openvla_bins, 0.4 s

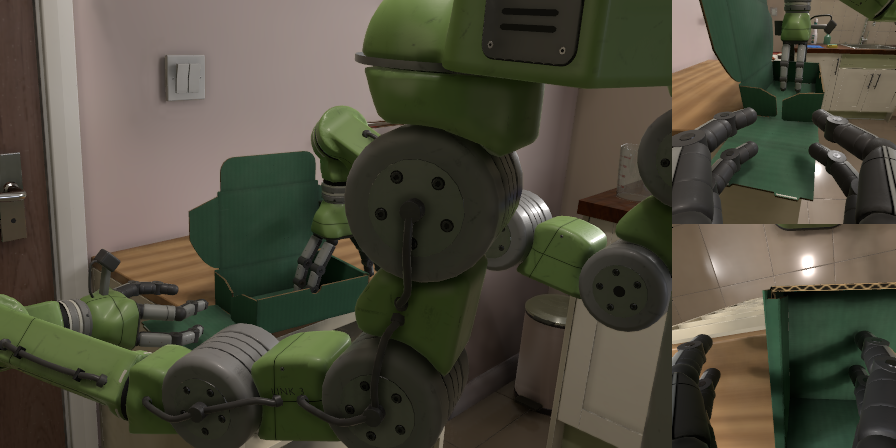R 8 100 1163, 1 95 32, -81 20 -55, 126, tips 19 -75 146, 18 74 147, -18 74 146, -18 -74 146. L -214 119 965, 67 -1 75, 73 24 -64, 50, tips 18 33 147, 18 -33 146, -18 -34 147, -18 33 147. Base. Camera 1327, 5 -96 -29

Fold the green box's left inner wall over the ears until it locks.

129 140 131 128 128 128 255 128 128 128 128 128 128 128 128 128 128 128 128 114 148 97 129 105 121 102 128 128 128 128 128 128 128 128 128 128 128 128 128 128 128
